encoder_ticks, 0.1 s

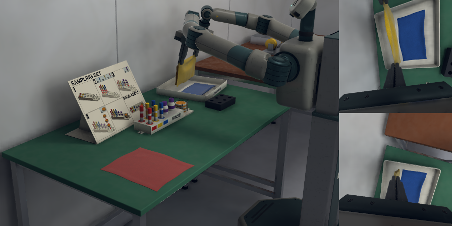R joints 98 29 -85 65 -94 87 -64, 812 -234 187, 24 5 -97, -95 -17 -25, 2. L joints 101 1 -91 57 87 -89 -24, 773 -33 189, 24 4 -97, -96 -17 -24, 2. Torso joints 611. Base. Camera -755 2065 899, 57 -74 -36, -79 -61 1
3158,2373,1078,2786,978,3041,1319,2,3199,2065,1007,2700,3038,1036,1770,2,611,0,0,2048

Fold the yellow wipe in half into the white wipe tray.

3144,2326,1076,2691,957,2998,1272,3,3184,2037,998,2603,3015,1071,1704,2,611,0,0,2048
